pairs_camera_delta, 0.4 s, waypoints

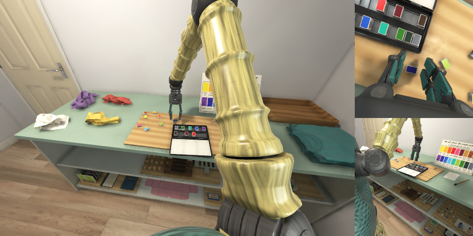R -13 -12 875, -1 96 28, -100 -2 3, 45. Base. Head -40 36. Camera 572, 0 -81 -59

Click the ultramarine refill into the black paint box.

position x=-1 y=+17 z=+15 rotation rx=+0.3 ry=-0.7 rz=-0.4 | base forward=+0 left=+0 turn_left=+0.0
